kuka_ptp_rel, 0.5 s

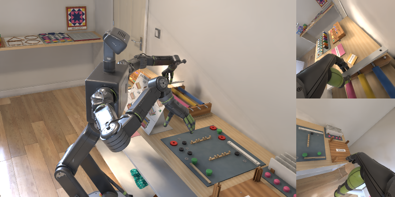R joints 96 69 -62 129 -101 98 -120, 401 -268 1172, 0 0 -100, 100 -8 0, 96, tips 15 -12 123, 21 106 124, 4 106 125, -13 107 122, -28 104 102. L joints 52 79 -52 50 56 -91 102, 317 761 951, 11 -10 -99, 65 -74 15, 16, tips 15 -33 124, 23 -64 126, 6 -63 125, -10 -43 56, -22 -42 51. Torso joints 461. Base. Camera 367 -1408 1857, -9 89 -44, 99 12 6

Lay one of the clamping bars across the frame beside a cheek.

L: PTP_REL {A1 -3.81, A2 2.48, A3 -2.56, A4 9.46, A5 -4.32, A6 2.00, A7 4.98}
L: GRIP(0.8)
